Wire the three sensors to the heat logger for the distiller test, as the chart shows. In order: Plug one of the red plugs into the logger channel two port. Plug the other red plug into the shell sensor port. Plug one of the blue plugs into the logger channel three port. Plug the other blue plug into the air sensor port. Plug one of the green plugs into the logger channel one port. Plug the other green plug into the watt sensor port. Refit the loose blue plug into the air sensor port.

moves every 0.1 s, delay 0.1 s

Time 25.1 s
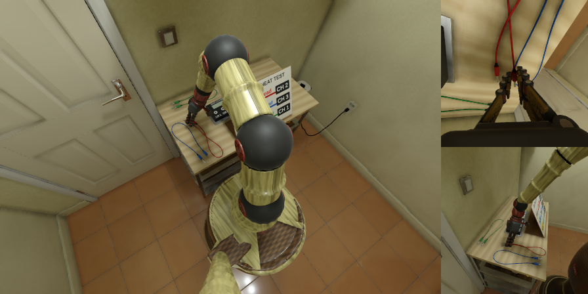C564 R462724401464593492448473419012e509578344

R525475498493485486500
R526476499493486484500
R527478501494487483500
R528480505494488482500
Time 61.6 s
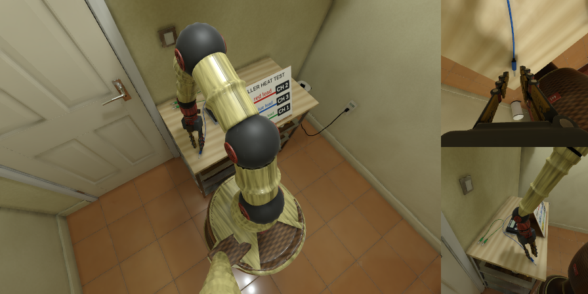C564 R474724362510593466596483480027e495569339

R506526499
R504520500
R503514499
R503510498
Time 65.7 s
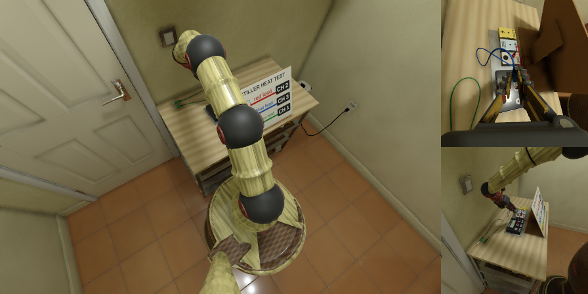C564 R509696442568573501538466414012e496589360

R547496518511510486500
R545496515511510486500
R544497512511510486500
R543500510512510485500
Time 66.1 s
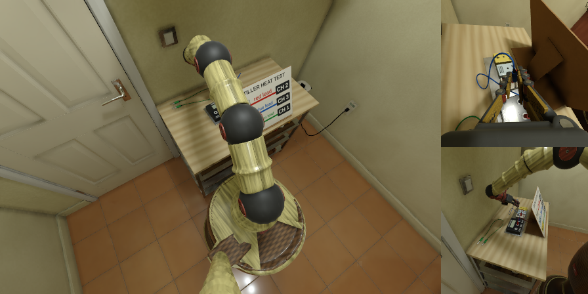C564 R525696450579561500521472406012e501598366

R541501508512509485500
R536507506511508486500
R530511504510507487500
R520516501509505488500
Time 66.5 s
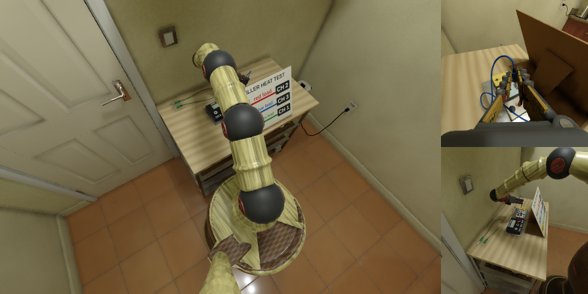C564 R543697454590544496502486401012e505609371

R510517499508504490500
R503511498505502494500
hold
hold
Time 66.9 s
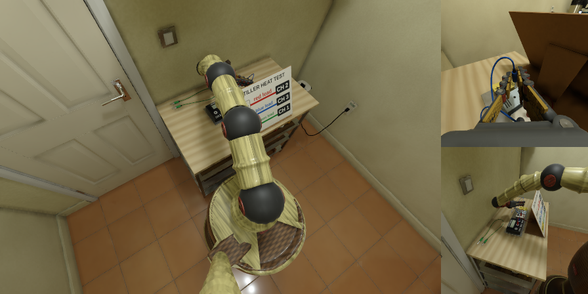C564 R548704454595532494494496400012e506622374

hold
hold
hold
hold
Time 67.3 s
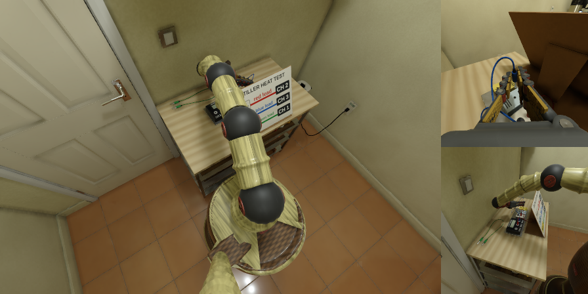C564 R548704455595532494495497400012e506622374

R499498498
hold
R499497498
hold
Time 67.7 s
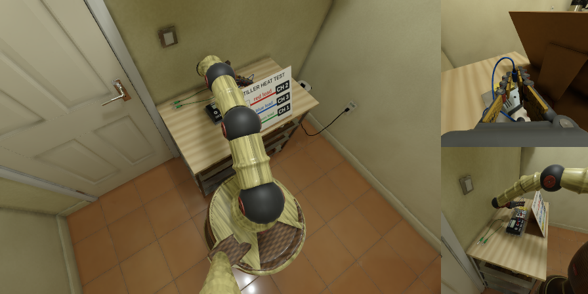C564 R548704455595532494495497400012e506622374

hold
hold
R497510498503500500500
R495522498505500500500
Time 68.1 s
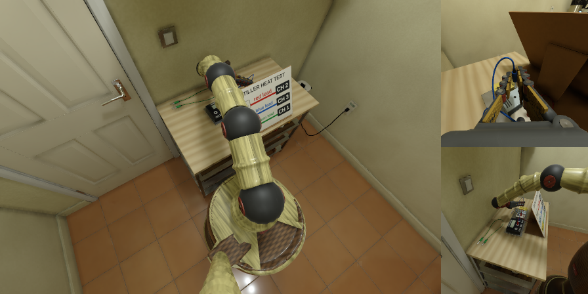C564 R548704455595532494495497400012e506622374

R495527498
R498522499
R502514499
R505509498
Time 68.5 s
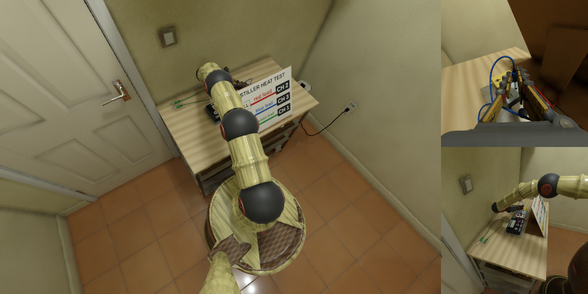C564 R547714455595532495494501400012e505630375

R505505498501500500500
R504505498501500501500
R501503498501500507500
R500500499501500514500
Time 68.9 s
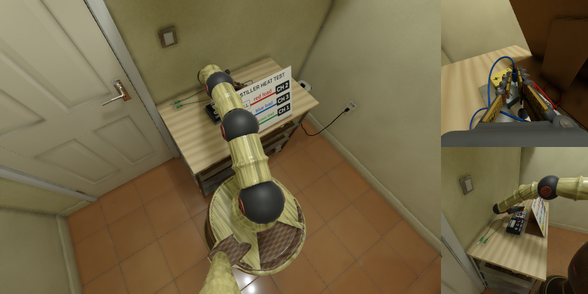C564 R548717455595532495494501400012e505633375

R500497499501500518500
R499496499501500519500
R498495499502500519500
R499494499502500519500
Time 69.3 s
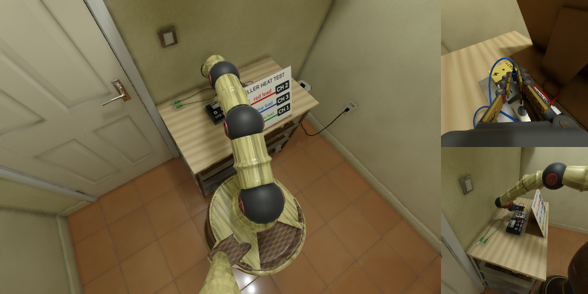C564 R548718455585553496494501400012e509621374

R500495499501500518500
R500495498500500518500
R501496498501500519500
R501496498501500519500
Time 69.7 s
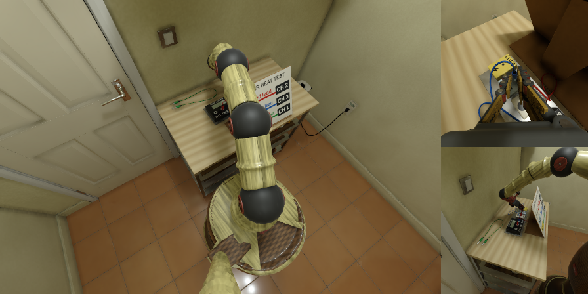C564 R549717455570572497494501400012e515608372

R501496498501500519500
R500497498500500517500
R500503499500500512500
R499510499
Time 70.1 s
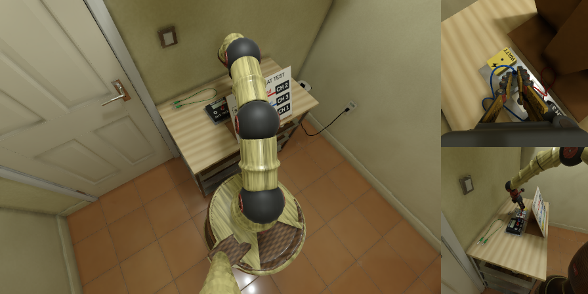C564 R549716455551586498494501400012e522597370

R499514499
R500513498
R500513498
R501515498500500501500
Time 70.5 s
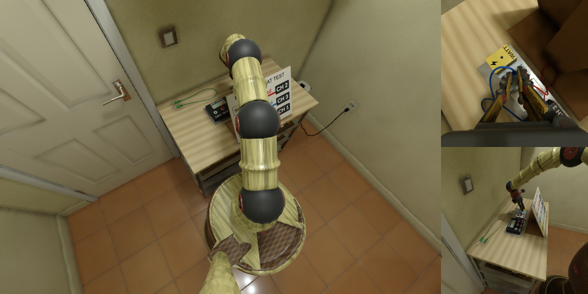C564 R549718457550587498494501400012e524599372

R501519498
R501523498
R501523498
hold
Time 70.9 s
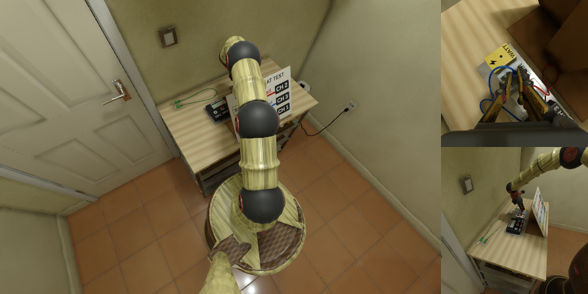C564 R549721457550587498493502400013e523601374

hold
hold
R501504498
R501498499
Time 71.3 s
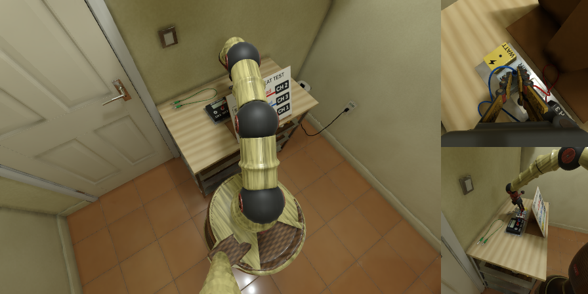C564 R549721457550586497493501400012e523602374

R501497499
hold
hold
R500497499501500500515
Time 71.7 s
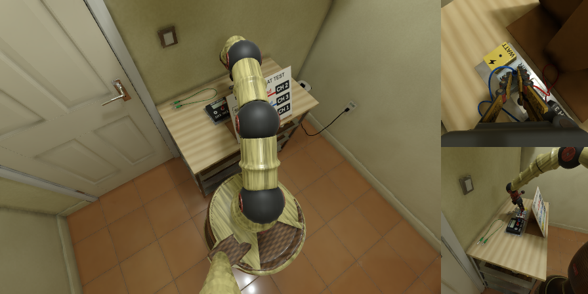C564 R549721455549587497494501400012e524600371

hold
hold
hold
hold
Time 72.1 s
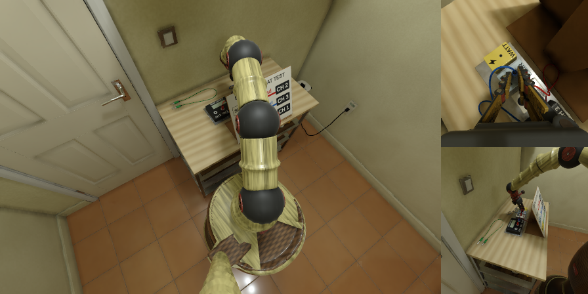C564 R549721455549587498494501400019e524600371

hold
hold
hold
R496492499500500501500
R488482500500499503500
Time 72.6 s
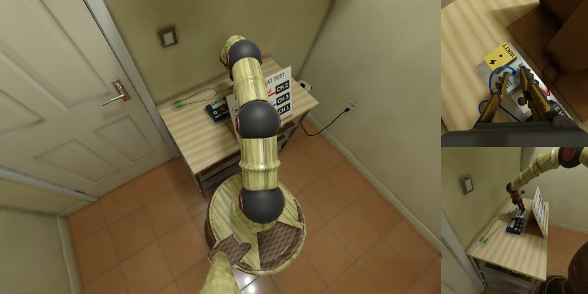C564 R549721455549587498494501400027e524599371

R478471504500498505500
R471467509500497508500
R463468510500496510500
R456472507500494511500
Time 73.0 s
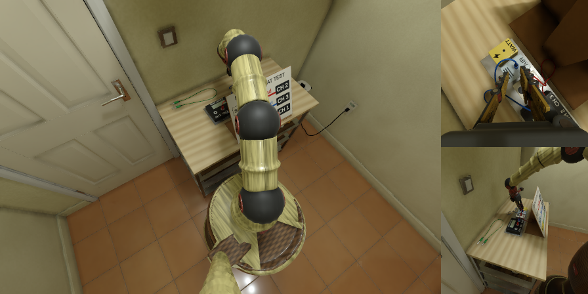C564 R542712457543590499496501400027e522594369

R450476500500493511500
R447481496499493511500
R446483494499494510500
R445487493498494510500
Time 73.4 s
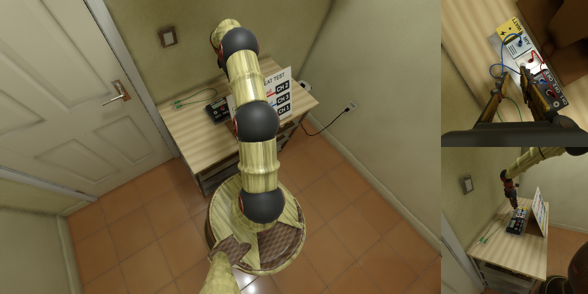C564 R523703459530595502505501400027e518587365

R445491492498493510500
R445494491498493510500
R444498489499493510500
R444501490499493510500
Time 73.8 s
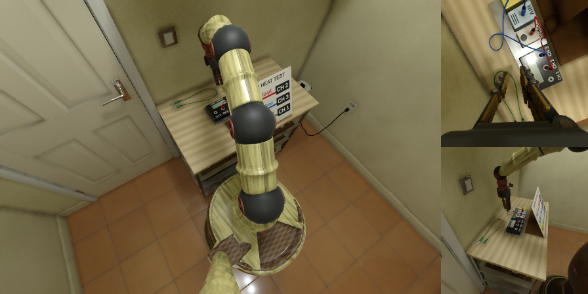C564 R504700457519598502513500401027e512584363

R445506489499493511500
R446510489498493511500
R447513489499493510500
R447515490499493510500
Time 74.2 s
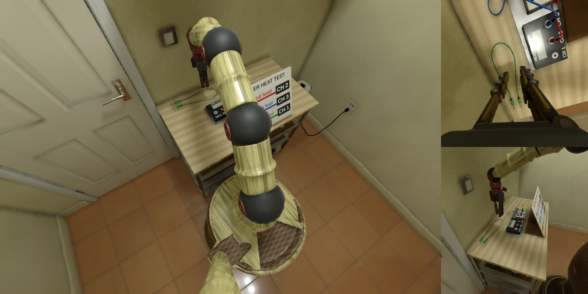C564 R479702453503600502523501403027e506585362

R448518489499493510500
R449521489500494510500
R451522490500494510500
R454521492500494510500
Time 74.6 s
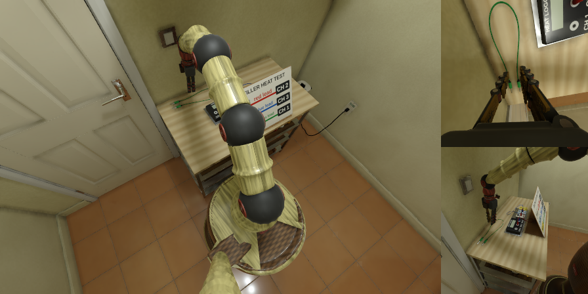C564 R459709450491600501532504405027e499591362

R458519494500495510500
R464518495501495509500
R473518496501496508500
R484519498500497506500
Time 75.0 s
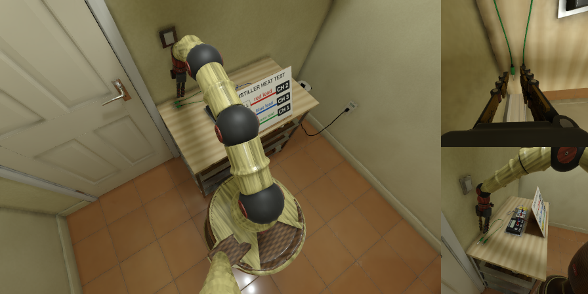C564 R442717448479598499538508408027e494598363

R494517500500498505500
R499510500
hold
hold
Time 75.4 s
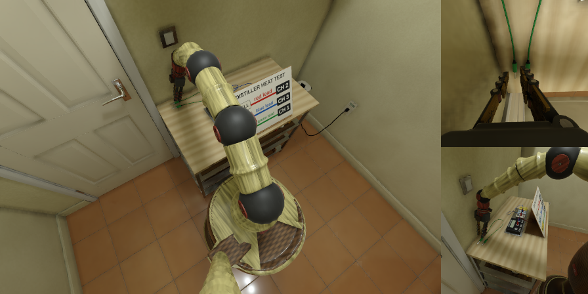C564 R437723448473596499541510409027e493604365

R501498498500500500500
hold
R500500499
R499510499500499500500
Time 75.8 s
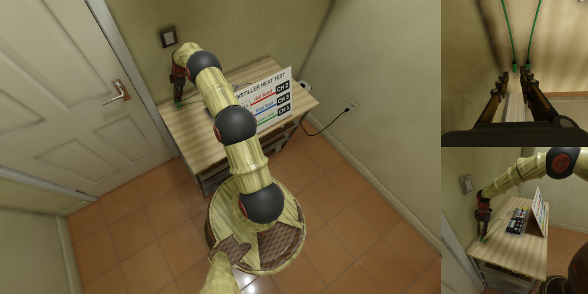C564 R437723448472596499541511409027e493604365

R497520499500498500500
R498525499
R499521500
R500514500
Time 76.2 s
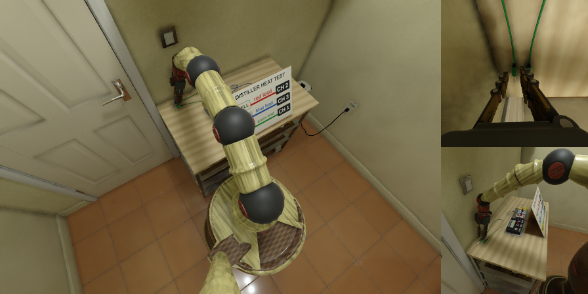C564 R436730449473596498543510410027e492610367

R500509499
R500504499
R500504499500500500472
hold
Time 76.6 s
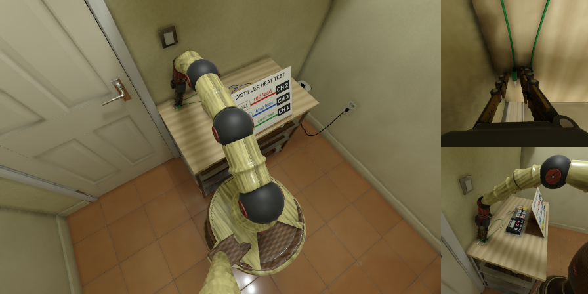C564 R436734450473596498542510410027e491614368

hold
hold
hold
R500504499
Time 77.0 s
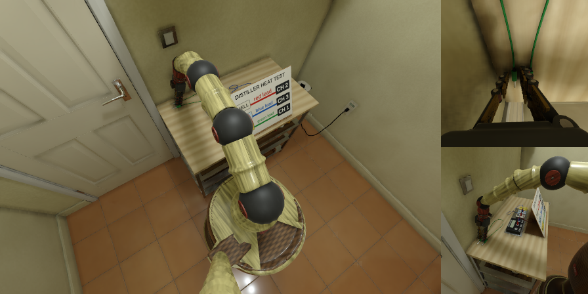C564 R436734450473596497542509410024e491614369

hold
hold
hold
hold
